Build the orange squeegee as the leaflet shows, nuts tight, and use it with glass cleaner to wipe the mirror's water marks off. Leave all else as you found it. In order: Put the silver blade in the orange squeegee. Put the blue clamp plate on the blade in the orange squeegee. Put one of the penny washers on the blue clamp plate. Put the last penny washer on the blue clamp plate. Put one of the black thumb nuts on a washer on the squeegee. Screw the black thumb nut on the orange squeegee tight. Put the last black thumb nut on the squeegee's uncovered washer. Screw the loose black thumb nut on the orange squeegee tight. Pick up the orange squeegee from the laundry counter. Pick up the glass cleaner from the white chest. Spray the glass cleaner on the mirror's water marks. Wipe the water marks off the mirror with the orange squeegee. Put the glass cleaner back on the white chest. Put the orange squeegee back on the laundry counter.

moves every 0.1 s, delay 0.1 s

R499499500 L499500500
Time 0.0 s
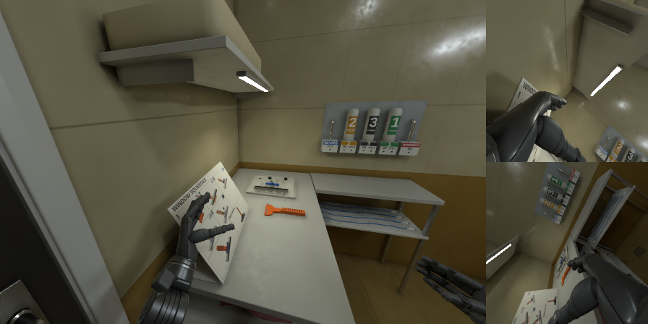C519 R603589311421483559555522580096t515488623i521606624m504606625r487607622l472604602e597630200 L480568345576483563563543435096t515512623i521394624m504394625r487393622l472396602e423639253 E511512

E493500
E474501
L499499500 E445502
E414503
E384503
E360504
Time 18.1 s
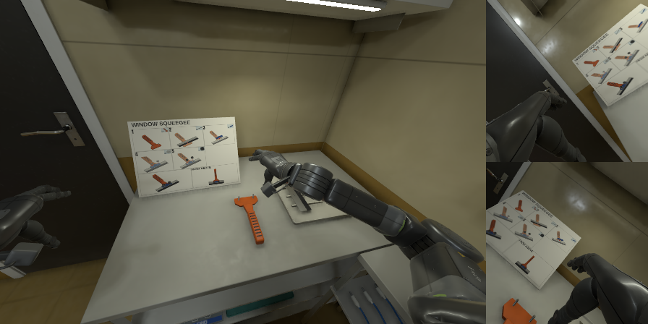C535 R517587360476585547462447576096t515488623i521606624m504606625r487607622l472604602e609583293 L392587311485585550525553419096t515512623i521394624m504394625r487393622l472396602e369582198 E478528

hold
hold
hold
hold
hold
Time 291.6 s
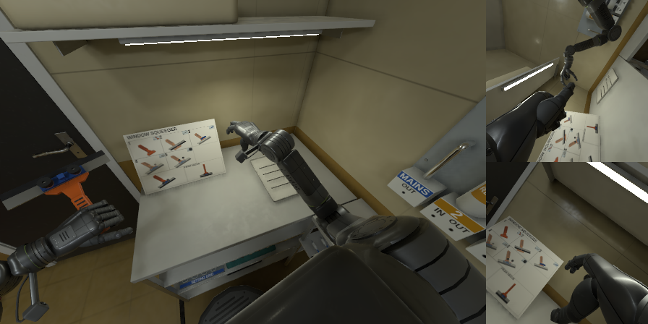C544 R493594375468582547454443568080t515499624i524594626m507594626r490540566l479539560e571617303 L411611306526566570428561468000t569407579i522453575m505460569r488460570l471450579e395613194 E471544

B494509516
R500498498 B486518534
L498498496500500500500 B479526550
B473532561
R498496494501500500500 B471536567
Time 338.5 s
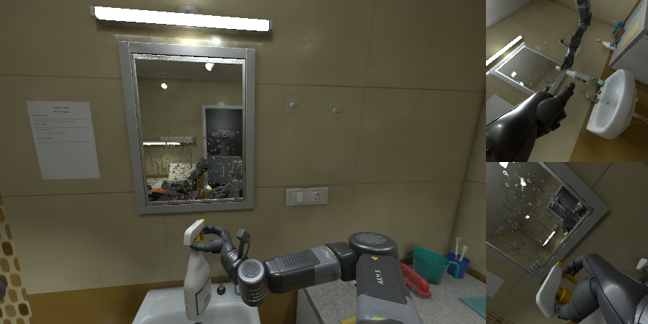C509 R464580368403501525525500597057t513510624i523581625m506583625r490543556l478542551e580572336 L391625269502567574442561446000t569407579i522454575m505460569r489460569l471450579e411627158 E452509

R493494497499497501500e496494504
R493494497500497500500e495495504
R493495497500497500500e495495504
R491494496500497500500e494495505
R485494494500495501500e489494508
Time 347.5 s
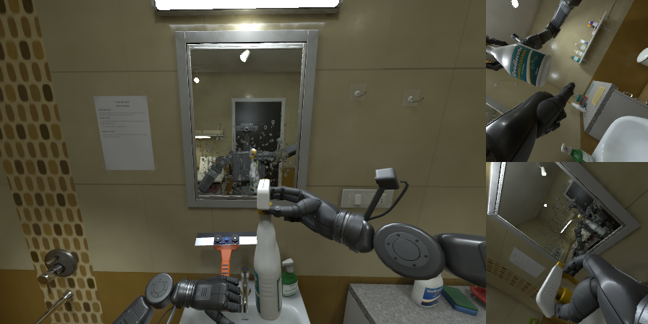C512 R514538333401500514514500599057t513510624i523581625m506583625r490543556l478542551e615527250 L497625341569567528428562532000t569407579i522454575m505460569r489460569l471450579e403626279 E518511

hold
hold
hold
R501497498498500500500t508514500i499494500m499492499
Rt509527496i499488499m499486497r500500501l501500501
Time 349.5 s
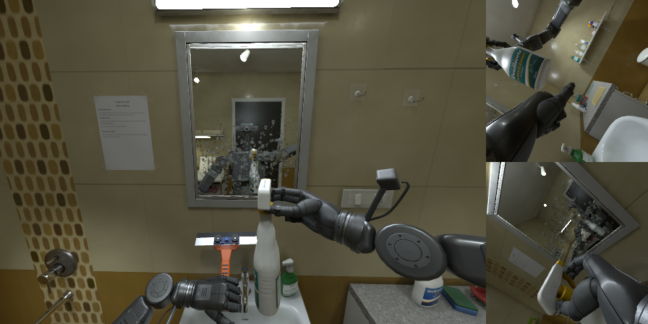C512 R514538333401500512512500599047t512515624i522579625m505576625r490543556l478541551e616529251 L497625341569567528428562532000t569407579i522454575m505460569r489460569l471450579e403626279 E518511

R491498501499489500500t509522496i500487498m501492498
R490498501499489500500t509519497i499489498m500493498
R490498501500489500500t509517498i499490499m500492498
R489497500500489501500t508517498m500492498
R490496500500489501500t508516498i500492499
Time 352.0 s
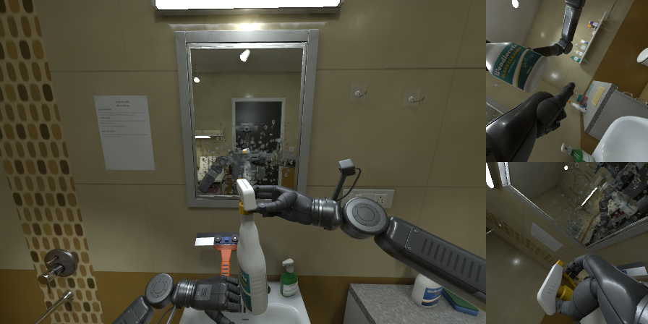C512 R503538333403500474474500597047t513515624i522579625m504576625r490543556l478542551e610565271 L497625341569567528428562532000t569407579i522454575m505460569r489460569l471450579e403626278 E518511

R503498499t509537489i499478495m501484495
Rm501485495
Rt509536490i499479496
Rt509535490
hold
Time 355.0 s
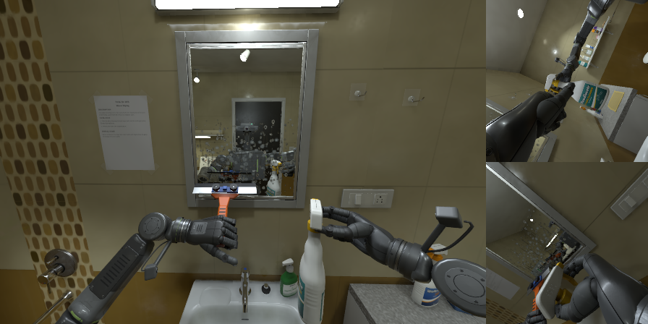C512 R549554339407500536536500593056t513509624i522579625m504581626r490543556l478542551e629545238 L494579349570565530429559539000t569407579i522454575m505460569r489460569l471450579e404609300 E518511

R548514492500520500500e503489475 L498453505503501500500
R546513490500520500500e504494476 L498454505503500500500
R544514488499519500500e504500478 L497454506503500500500
R544514487499519500500e507511476 L497454506503501500500
R543514485500519500500e509522475 L497453505503501499500
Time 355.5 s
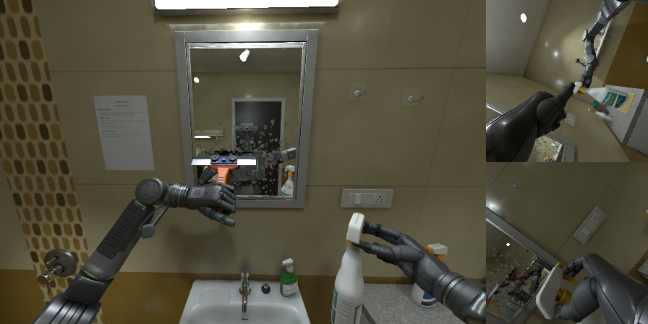C512 R574563336425500566566500575056t513509624i522579625m504581626r490543556l478542551e631541224 L493556353570563532430557542000t569407579i522454575m505460569r489460569l471450579e408596312 E518511

R543515483500519500500e509530474 L498454505503501500500
R542514481500520500500e508531473 L498453505504501500500
R541514480500520500500e505529476 L497453506
R539514480500519501500e503525478 L497454506503500500500
R537513480500517501500e500519481 L496455506503500500500
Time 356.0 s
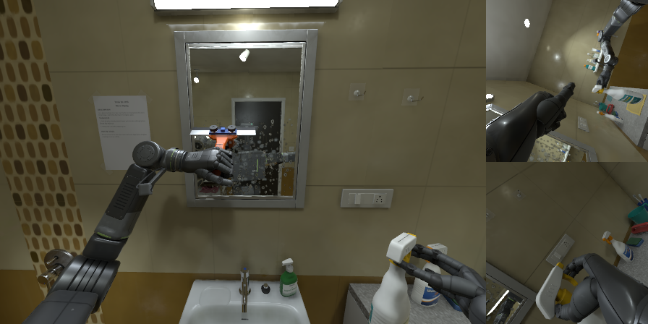C512 R600573327456500590590500544056t513509624i522579625m504581626r490543556l478542551e635558208 L492530357571562533431556546000t569407579i522454575m505460569r489460569l471450579e416576323 E518511

R530511483500514500500 L496458508503501500500
R522507487500511500500 L497463511503501500500
R511502493500507501500 L498476516
R502499497 L498491520
L498500519
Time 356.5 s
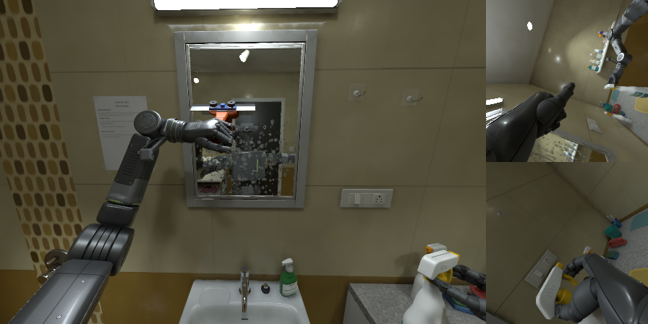C512 R611577322472500596596500528056t512509624i522579625m504581626r490543556l478542551e634561204 L492515365572561534431554548000t569407579i522454575m505460569r489460569l471450579e424561326 E518511

L498502515
L498501511
L498501509
L498501508
R499497499500500501500 L499502508
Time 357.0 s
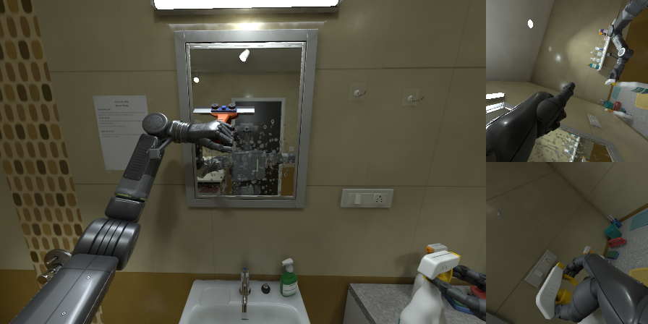C512 R611577322472500596596500528056t513509624i522579625m504581626r490543556l478542551e635561203 L492516372572561534431554548000t569407579i522454575m505460569r489460569l471450579e427560327 E518511

Ll500501498
Lr500500496
L498499503
hold
hold
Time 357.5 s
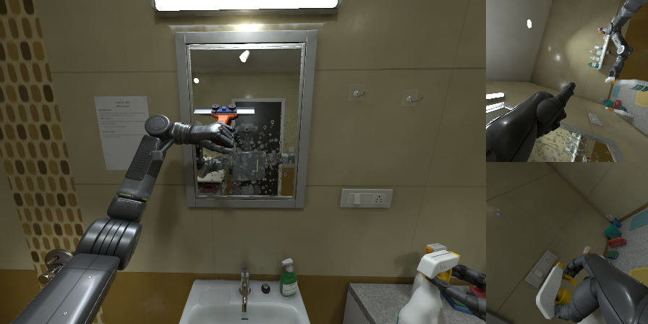C511 R611577323472500596596500528056t513509624i522579625m504581626r490543556l478542551e635561204 L492517373572560536431554549000t569407579i522454575m505460569r489461569l471450579e428560327 E518511

Li500500495
R499498500500500501500
L495504504
L490515507m500499495
L486526509
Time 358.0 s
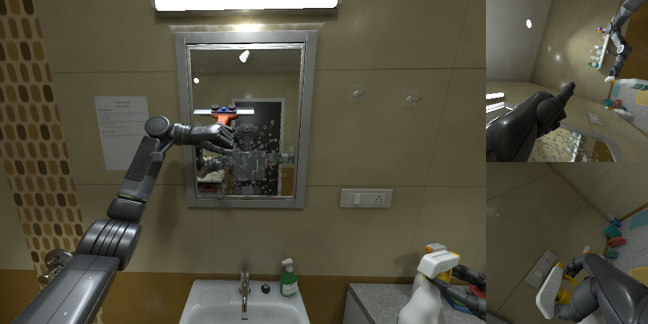C511 R611577323472500596596500528056t513509624i522579625m504581626r490543556l478542551e634561204 L491518374572560536431553549000t569407579i522454574m505460569r489461569l471450579e427560327 E518511

L485534508i500500495e486522496
L487542507
L492548506495500499500i501500495
L497551505
L499551504m500499495
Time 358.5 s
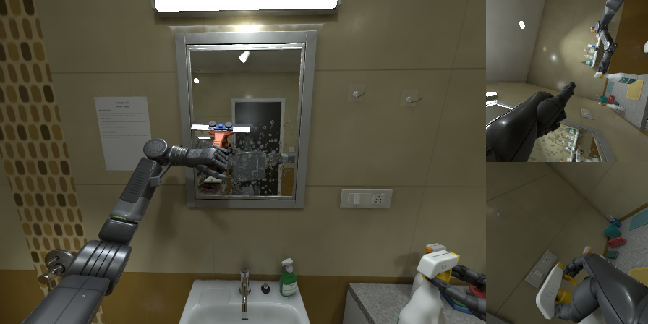C511 R611577323472500596596500528056t513509624i522579625m504581626r490543556l478542551e635561205 L487537376571559538430550551000t569407580i522455574m505460569r488461569l471450578e421573325 E518511

L498551503i500500495
L498552503
L498552503e492530487
L498552502e491528486
L498552502
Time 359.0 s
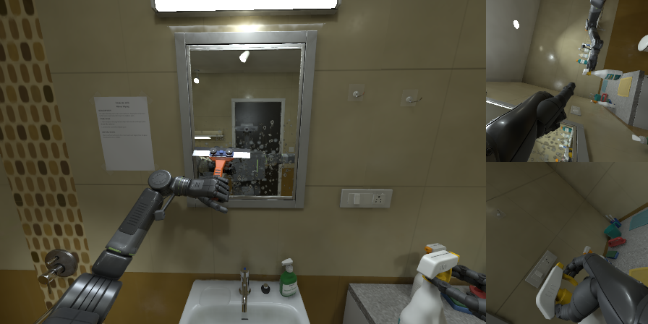C511 R611577323472500596596500528056t513509624i522579625m504581626r490543556l478542551e635561205 L487564377571559539430550551000t569407580i522455574m504460569r488461569l471450578e414593318 E518511

L498552503
L498551503
L498552502m501499494
L498553502
L499553503
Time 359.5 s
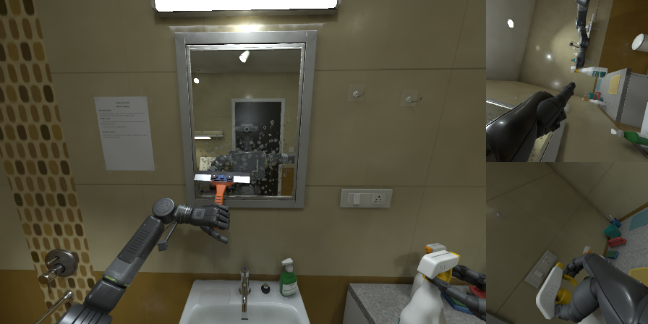C511 R611577323472500596596500528056t513509624i522579625m504581626r490543556l478542551e635561205 L487587377571559539430550552000t569407580i522455574m505461568r488461569l471450578e413603312 E518511

L498551503
L498552502e503516490
L499545496
L501530485
L503513475
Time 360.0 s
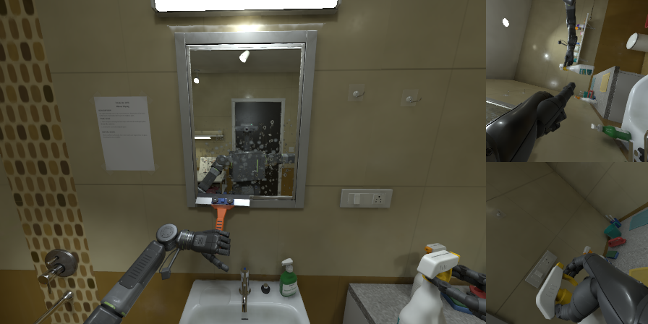C511 R611577323472500596596500528056t513509624i522579625m504581626r490543556l478542551e635561204 L488611374571559538431551550000t569407580i522455574m505461568r489461569l471450578e413615303 E518511

L504499468l500501498
L508482470r500500496
L513465478
L518454488l500501498
L521447495e507480523
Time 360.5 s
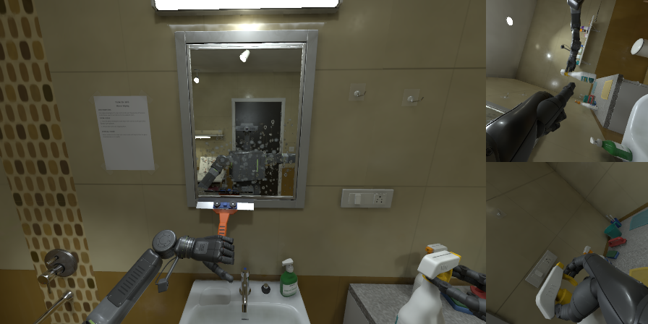C511 R611577322472500596596500528056t513509624i522579625m504581626r490543556l478542551e635561204 L493603363572560535431554548000t569407579i522455573m505461568r489461569l471451578e409617298 E518511

L522445499e510476527
L521444500l500501498
L521443498
L520444498
L521444498
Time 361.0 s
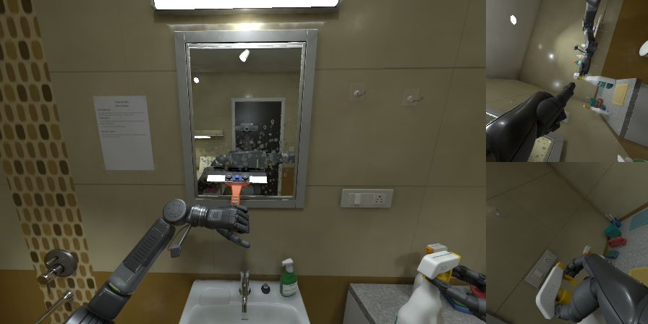C512 R611577322472500596596500528056t513509624i522579625m504581626r490543556l478542551e635561204 L504575362572561534431554548000t569407579i522455573m505461568r489461569l471451578e415605311 E518511

L521445498l500501498
L521444498
L520444499
L520444499
L520444498e524458515
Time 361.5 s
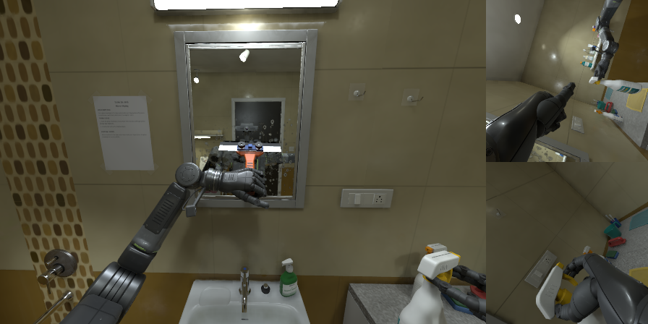C512 R611577322472500596596500528056t513509624i522579625m504581626r490543556l478542551e634561203 L517544362572561534431554548000t569407579i522455573m505461568r489461569l471452578e430584325 E518511

L520444498e524455512
L520444498
L518449500
L515458504
L510473511
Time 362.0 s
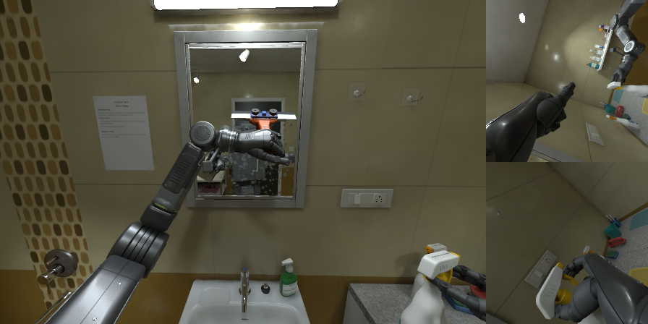C512 R611577322472500596596500528056t513509624i522579625m504581626r490543556l478542551e634561203 L528518363572561534431554548000t569407579i522455573m505461568r489461569l471452578e443561329 E518511

L504489517
L501501521
L500508520
L504514516
L509522511
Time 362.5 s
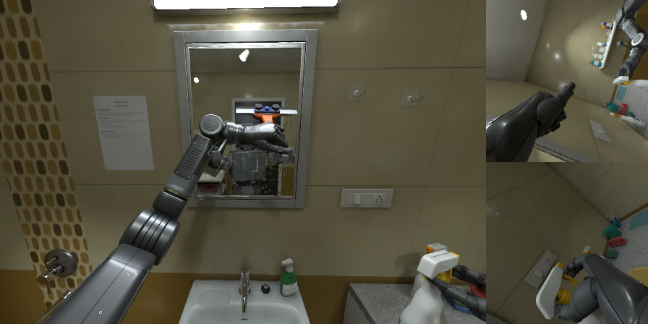C512 R611577322472500596596500528056t513509624i522579625m504581626r490543556l478542551e635561204 L531518372572560535431554549000t569407579i522455574m505461568r489461569l471452578e449558329 E518511

L511533510l500501498
L509542508
L503548507
L499551505e489533498
L499554503
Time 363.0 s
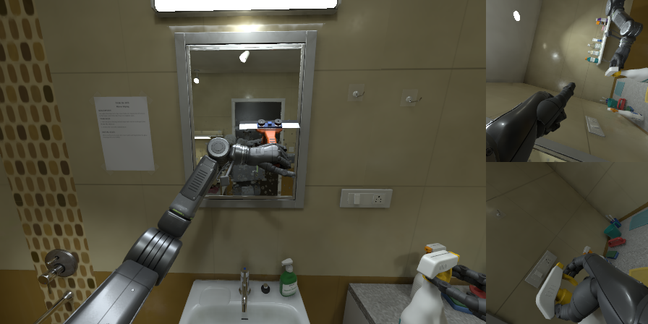C511 R611577323472500596596500528056t513509624i522579625m504581626r490543556l478542551e634561205 L534535375572557539432553551000t569407580i522455574m505461568r489461569l471452578e448569330 E518511

L499554503
L499554503
L499553502
L499553502
Ri500495500m501491498 L499553503
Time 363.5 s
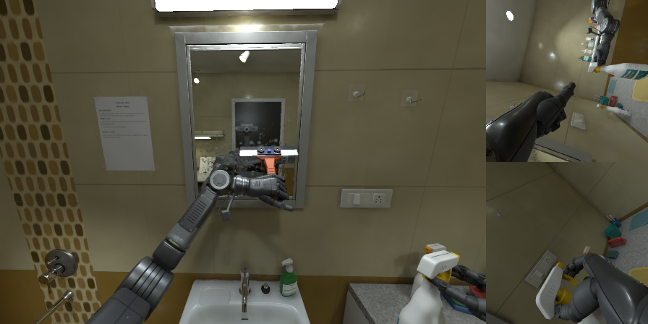C511 R611577323472500596596500528056t513509624i522579625m504581626r490543556l478542551e635561205 L535560375572557539432552551000t569407580i522455574m505461568r489461569l471452578e443588327 E518511

L498553502
L498553502
L499553502e497521490
L499552502e498519490
L499553502e500519490
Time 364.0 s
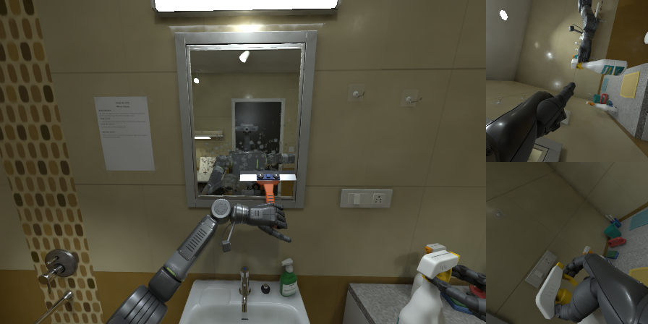C511 R611577323472500596596500528056t513509624i523579626m505581626r490543556l478542551e635561205 L534587375572557539431552551000t569407580i522455574m505461568r489461569l471452578e439605320 E518511

L499553502
L499552501
L498549499
L497538490
L494519478
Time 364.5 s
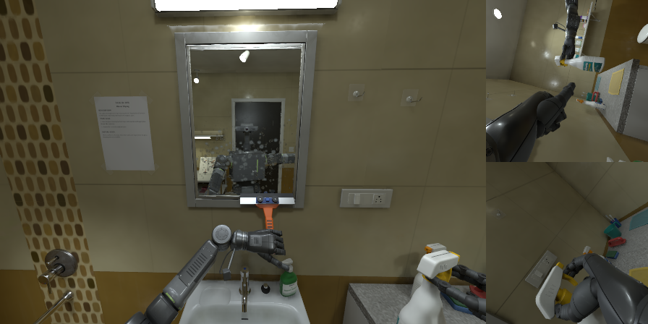C511 R611577323472500596596500528056t513509624i523579626m505581626r490543556l478542551e634561204 L534609375572557539431552551000t569407580i522455574m505461568r489461568l471452578e439614314 E518511

L493506469
L492496467l500501498
L494496472i500500495
L496497485
hold
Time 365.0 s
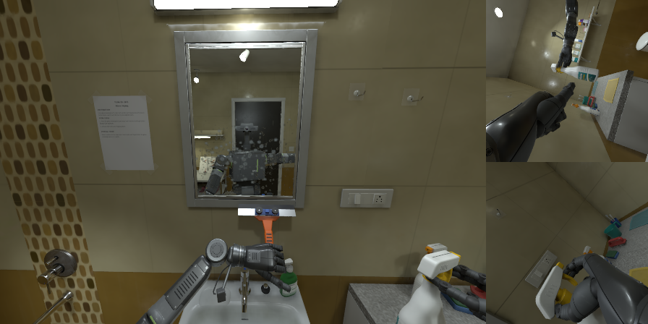C511 R611577322472500596596500528056t513509624i523579626m505581626r490543556l478542551e635561204 L532612361572560535431554548000t569407579i522456573m505461568r489461569l471452578e431621306 E518511

hold
L499499500500501500500
L498498499
hold
L497489498
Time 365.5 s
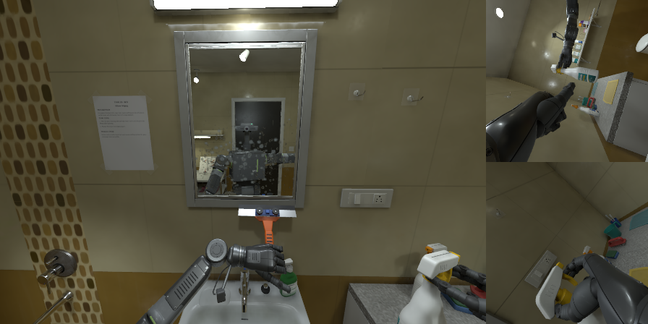C512 R611577322472500596596500528056t513509624i523579626m505581626r490543556l478542551e634561204 L532612361572561534431554548000t569407579i522456573m505461568r489461569l471452578e431620306 E518511

L497473499e496488510
L497457500e497480516
L497448500e499476519
L497442500e502473520
L497441500e503471520
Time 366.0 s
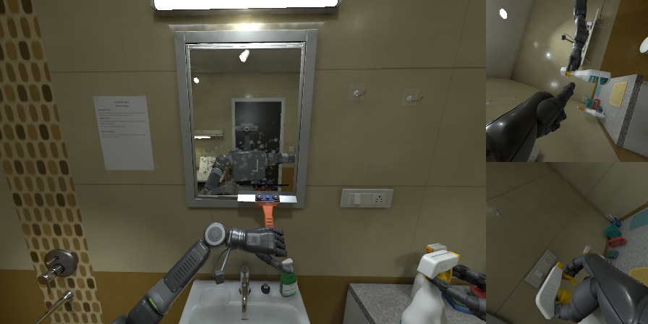C512 R611577322472500596596500528056t513509624i523579626m505581626r490543556l478542551e634561204 L531594361572560534431554548000t569407579i522456573m505461568r489461569l471452578e430614311 E518511

L497440499
L497441499
L496440499
L496440499
L496441499
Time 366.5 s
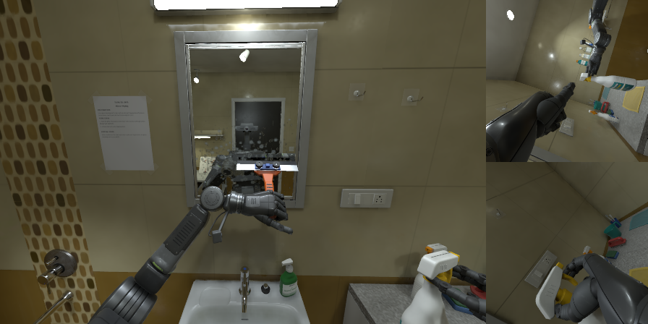C512 R611577322472500596596500528056t513509624i523579626m505581626r490543556l478542551e634561203 L530561361572561534431554548000t569407579i522456573m505461568r489461569l471452578e434594323 E518511

L497441499
L497441500
L496440499
L496441499
L496442499e512453505
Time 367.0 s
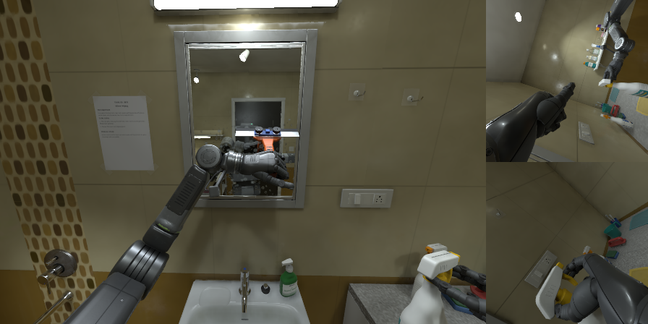C512 R611577322472500596596500528056t513509624i523579626m505581626r490543556l478542551e634561203 L529531361572561534431554548000t569407579i522456573m505461568r489461569l471452578e441573329 E518511

L497450503e510458501
L497462508
L498480514
L498494519
L499505520
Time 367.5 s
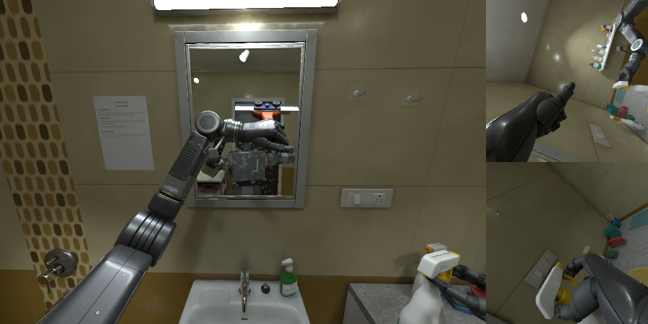C512 R611577322472500596596500528056t513509624i523579626m505581626r490543556l478542551e634561204 L529515367572561534431554548000t569407579i522456573m505461568r489461569l471452578e447557329 E518511

R498497499 L502512518
L506518513501499500500
L509524510r500500496l500501498
L510535510
L507543508
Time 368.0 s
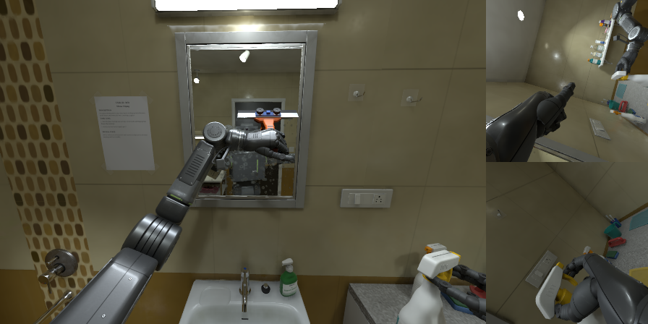C511 R611577323472500596596500528056t513509624i523579626m505581626r490543556l478542551e635561205 L533525374572558537431553550000t569407580i522456573m505461568r489461568l471452577e449563330 E518511

L502549506
L498552504
L498552503494501501500e492534496
L498552503e492531495
L499552503e492530493
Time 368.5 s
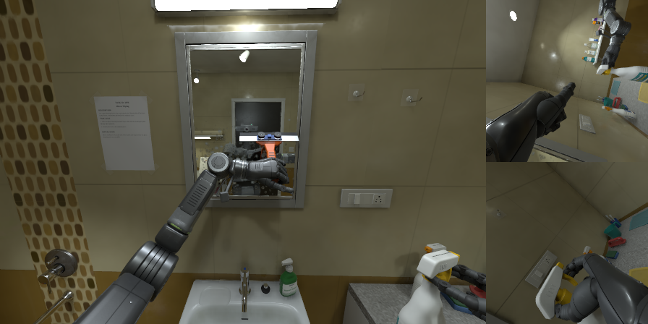C511 R611577323472500596596500528056t513509624i523579626m505581626r490543556l478542551e635561205 L534546375572557539431552551000t569407580i522456573m505461568r489461568l471452577e445578329 E518511

L499552502
L498552502
L498552503
L498552503
L499552502
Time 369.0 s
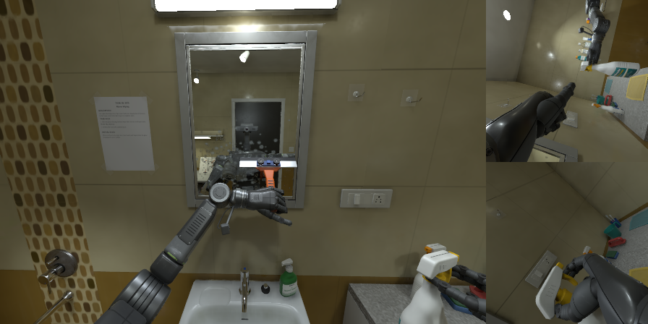C511 R611577323472500596596500528056t513509624i523579626m505581626r490543556l478542551e634561205 L534571375572557539431552551000t569407580i522456573m505461568r489461568l471452577e441595324 E518511

L499552502
L499552502
L498551502e499519489
L498551502e500517490
L498550501e501517489
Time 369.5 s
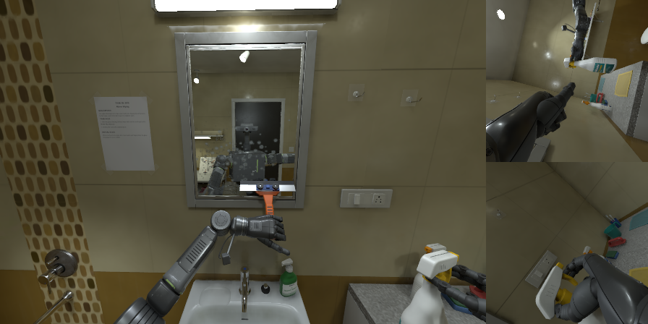C511 R611577323472500596596500528056t513509624i523579626m505581626r490543556l478542551e634561205 L534598375572557539431552551000t569407580i522456573m505461568r489461568l471452577e439610316 E518511

L498547498e502517489
L496536489e496516488
L494517477e487513487
L491501470
L488483468
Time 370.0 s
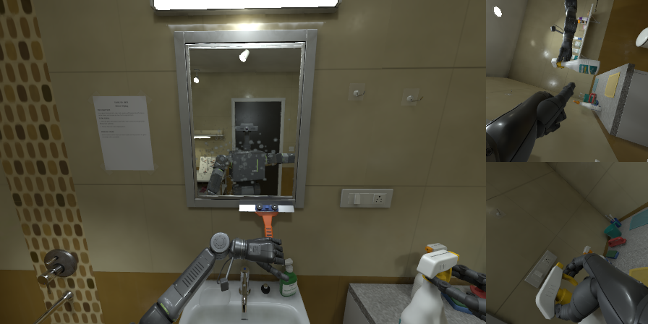C512 R611577322472500596596500528056t513509624i523579626m505581626r490543556l478542551e634561203 L532612367572560536431554549000t569407579i522456573m505461568r489462568l471453578e434618308 E518511

L484471475
L480457487
L477449497
L476445500
L477445501
